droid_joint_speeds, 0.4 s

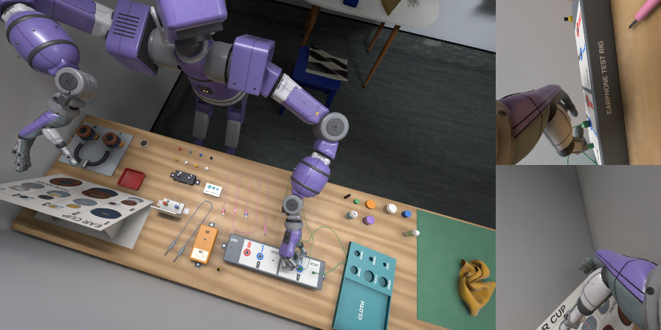R joints 4 133 32 135 -129 70 -13, 529 -230 388, 73 27 -63, 44 -89 12, 96, tips 15 -12 123, 21 106 124, 4 106 125, -13 107 122. L joints 59 74 -63 90 -24 -31 45, 568 525 74, 49 72 -49, -85 51 -10, 12, tips 16 -28 107, 17 -66 108, 7 -44 70, -10 -40 63. Torso joints 432. Base. Camera 615 303 961, -38 -6 -92, -27 96 5

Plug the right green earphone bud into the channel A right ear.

[0.01, 0.00, 0.00, 0.00, 0.00, 0.00, 0.00, 0.00, 0.000, 0.000, 0.000, 0.000, 0.000, 0.000, 0.000, 0.000, 0.000, 0.000, 0.000, 0.000, -0.04, 0.14, -0.05, 0.42, 0.13, -0.58, 0.57, 0.87, 0.000, 0.000, 0.000, 0.000, 0.000, 0.000, 0.000, 0.001, 0.006, 0.000, 0.000, 0.003, -0.001, 0.000, 0.000, 0.000]
